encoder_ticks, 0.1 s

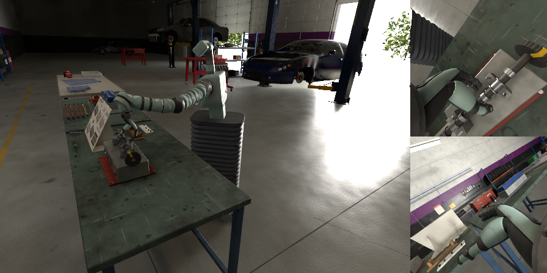R joints -7 73 -23 111 23 35 98, 402 -275 149, 21 98 -5, 98 -20 9, 81, tips 13 -10 103, 18 89 104, 3 90 105. L joints 24 79 13 49 122 -139 -118, 358 722 194, 42 32 -85, 59 62 52, 42, tips 13 -12 105, 18 -67 106, 4 -67 105. Torso joints 228. Base. Camera -255 1703 666, 18 -91 -38, -98 -20 2
1974,2880,1784,3316,2312,2447,3158,81,13,-10,103,18,89,104,3,90,105,2326,2947,2190,2608,3436,462,706,42,13,-12,105,18,-67,106,4,-67,105,228,0,0,2048

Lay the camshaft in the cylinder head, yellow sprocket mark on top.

1973,2880,1784,3316,2312,2448,3158,81,13,-10,103,18,89,104,3,90,105,2328,2946,2190,2606,3433,463,703,42,13,-12,105,18,-67,106,4,-66,105,228,0,0,2048
